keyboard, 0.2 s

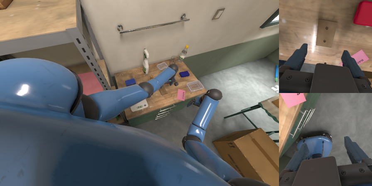R 449 718 265, 0 100 0, 90 0 -43, 94. L 254 747 503, 0 100 0, 95 0 32, 90. Camera 864, 0 87 49, 100 0 0

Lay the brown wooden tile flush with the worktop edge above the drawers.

R> f9 L> a1 f9
